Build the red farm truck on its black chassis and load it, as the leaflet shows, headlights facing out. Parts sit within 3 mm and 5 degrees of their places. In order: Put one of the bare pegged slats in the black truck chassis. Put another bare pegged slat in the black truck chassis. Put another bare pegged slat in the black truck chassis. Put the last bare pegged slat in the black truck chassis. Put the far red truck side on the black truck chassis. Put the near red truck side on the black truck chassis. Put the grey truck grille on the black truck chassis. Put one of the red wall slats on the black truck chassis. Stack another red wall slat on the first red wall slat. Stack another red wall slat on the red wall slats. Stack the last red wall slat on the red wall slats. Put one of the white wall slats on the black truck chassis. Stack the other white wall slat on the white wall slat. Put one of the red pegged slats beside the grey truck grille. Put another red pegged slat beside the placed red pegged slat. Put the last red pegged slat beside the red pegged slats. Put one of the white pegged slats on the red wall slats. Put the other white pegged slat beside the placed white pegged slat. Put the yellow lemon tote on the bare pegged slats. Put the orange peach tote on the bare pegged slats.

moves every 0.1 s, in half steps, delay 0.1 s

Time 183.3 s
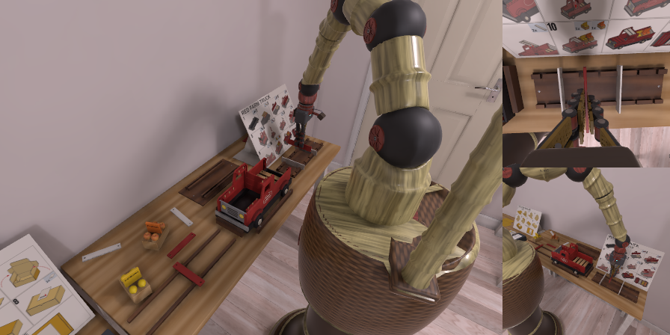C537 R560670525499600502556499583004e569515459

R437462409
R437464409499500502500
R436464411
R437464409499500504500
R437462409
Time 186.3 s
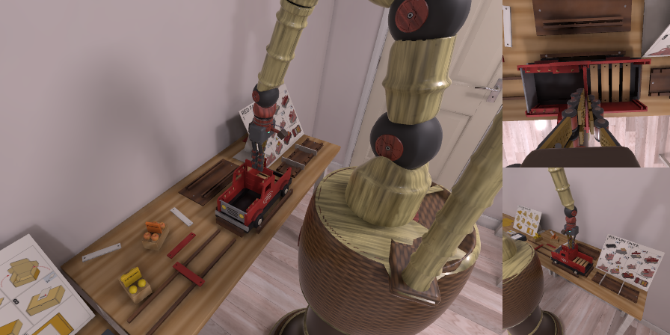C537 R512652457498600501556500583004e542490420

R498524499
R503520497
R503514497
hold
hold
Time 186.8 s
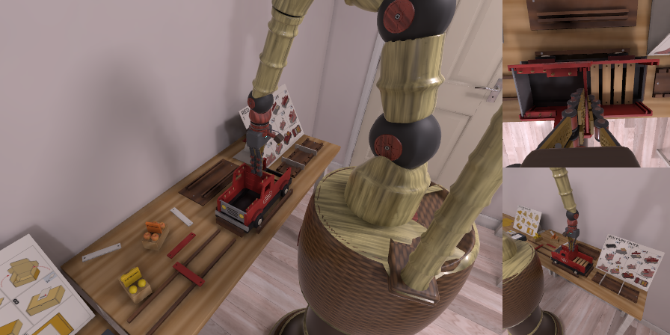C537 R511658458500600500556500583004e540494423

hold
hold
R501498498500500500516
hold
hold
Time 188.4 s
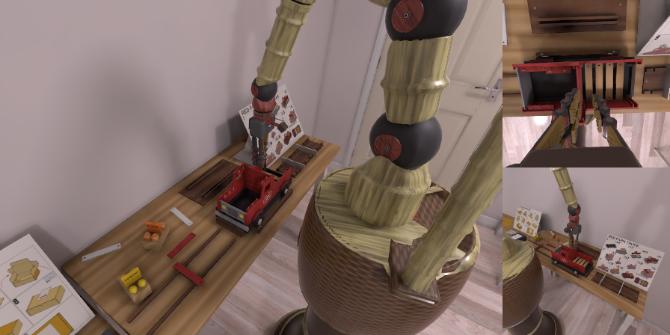C537 R518648466500600500556500583022e547488421

R564550583
R563556584
R564554581
R566552577
R564552576
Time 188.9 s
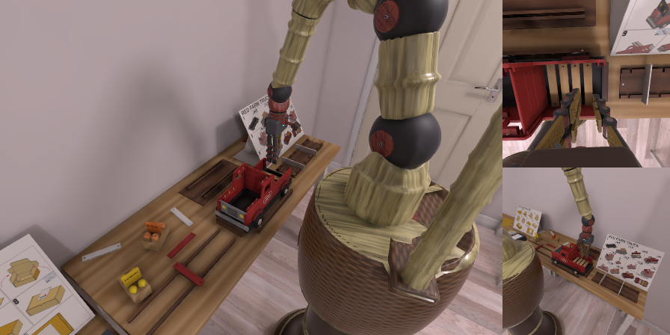C537 R532661485499600499556501583022e552500439

R563554578
R563554580
R564552581
R565552579
R562552576
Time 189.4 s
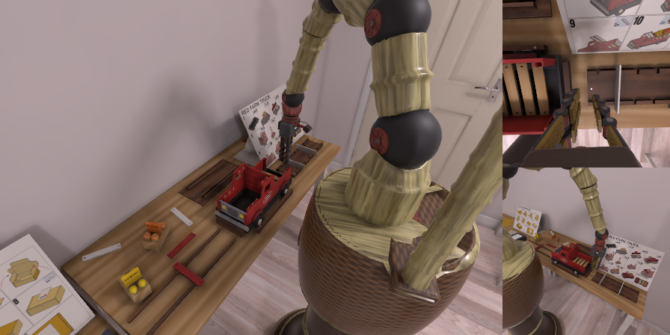C537 R547675506499600499556501583022e561515455

R552548563
R538544548
R520542526
R510542508
R503526499
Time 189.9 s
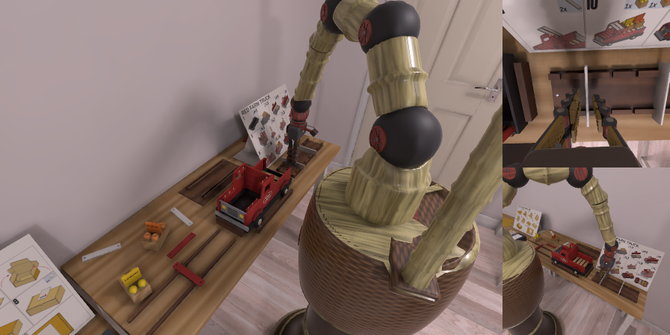C537 R556688517500600499556501583022e566528464

hold
hold
R501496496
hold
R501498498500500500478
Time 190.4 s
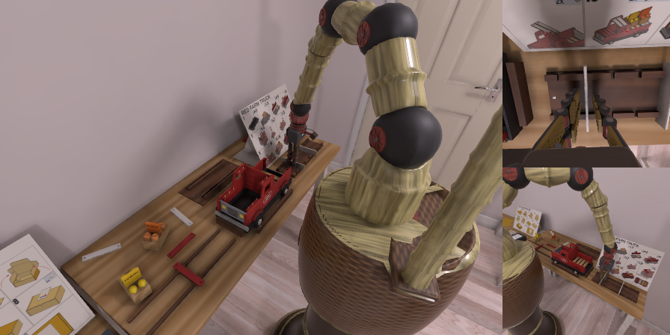C537 R556689516500600500556500583022e565529464

hold
hold
hold
hold
hold
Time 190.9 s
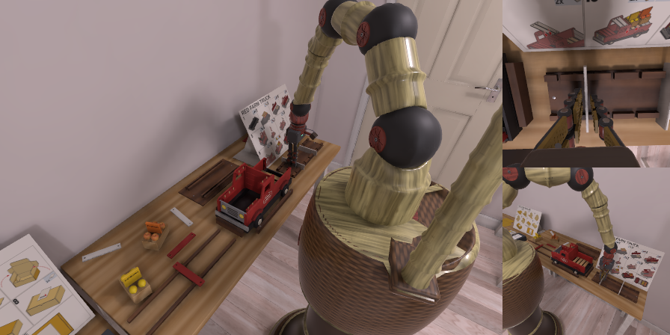C537 R556689516500600500556500583006e565529464

hold
hold
hold
hold
R501486498
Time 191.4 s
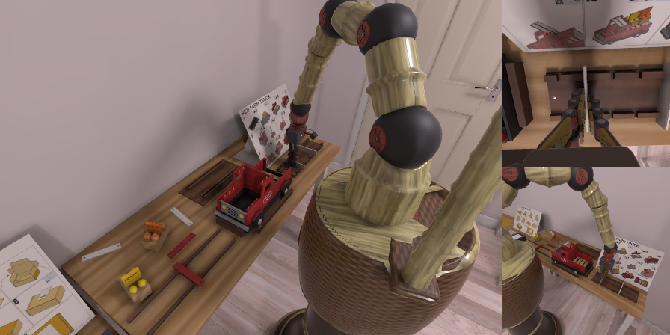C537 R556689516500600500556500583004e565529464

R501466498
R493446489
R481438470502500501500
R465438451501500503500
R451440436502500505500
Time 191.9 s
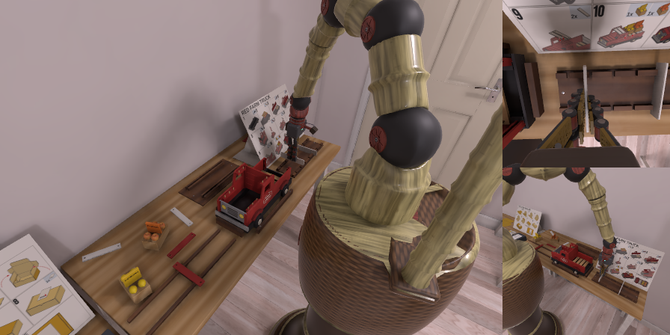C537 R552678512499600501556499583004e564518458

R444438431502500505500
R444438426502500505500
R444438431501500504500
R445442429501500504500
R453458441501500504500
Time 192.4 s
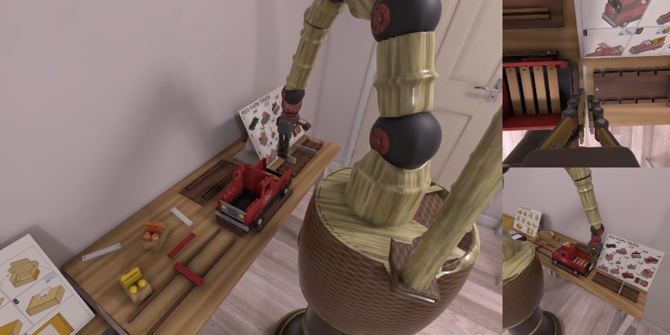C537 R537663494496600504556499583004e557502443

R467486456501500504500
R482504474
hold
hold
R501496496
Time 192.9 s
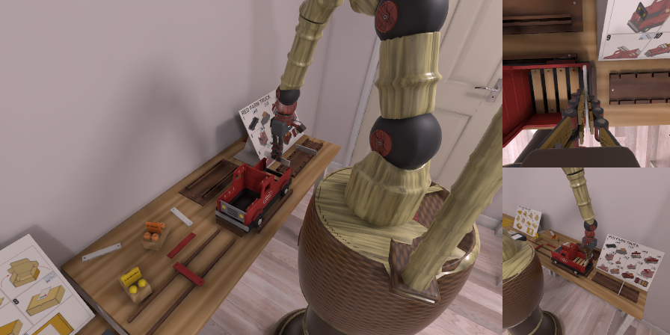C537 R533662489494600504556500583004e555500440

hold
hold
hold
R501502496
R501508496
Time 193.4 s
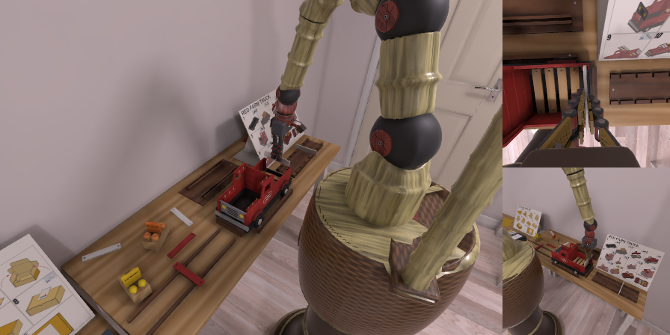C537 R532662488494600504556500583004e555500440

R502510494
R501508496
R504504495500500500500
R506502494
R506504494499500497500
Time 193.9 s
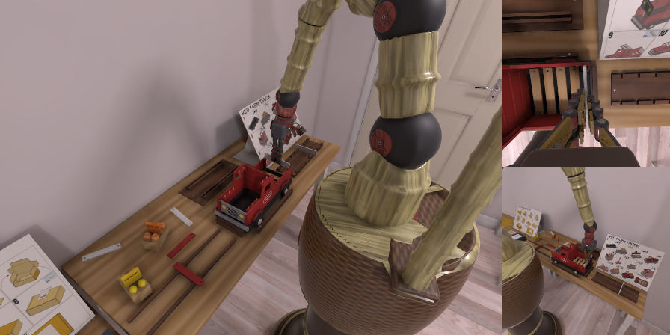C537 R533665488494600504556500583004e555502441

R503510497498500495500
R496516499494500494500
R496522501493500491500
R496530501
R498540499
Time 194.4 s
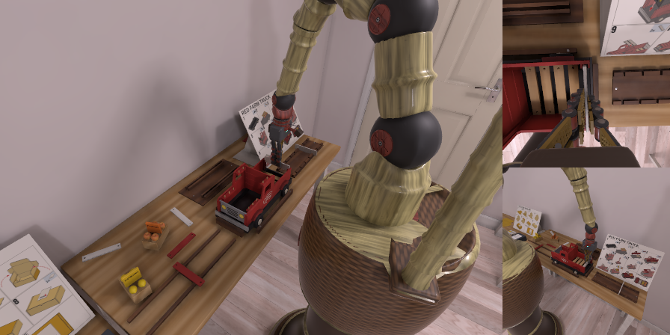C537 R532670488500600500556500583004e551507445

R501540496500500500500
R503532497
R501522498
R501516498
hold
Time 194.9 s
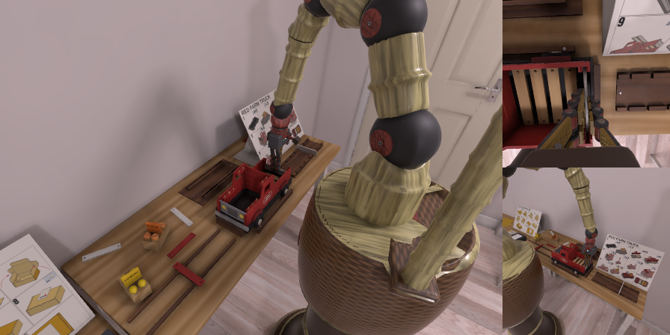C537 R532679488500600499556500583004e549514449

hold
hold
hold
R501498498500500500516
hold
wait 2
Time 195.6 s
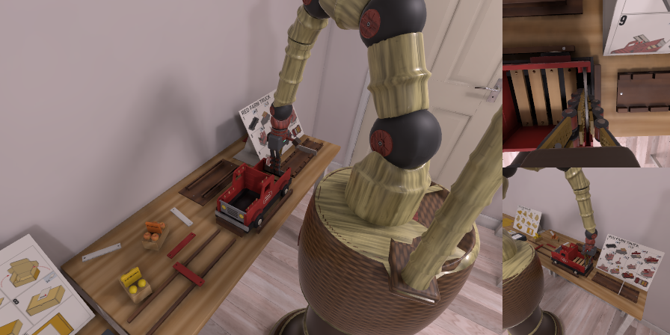C537 R532679488500600499556500583008e549514449

hold
hold
hold
hold
R501474496
R504450501
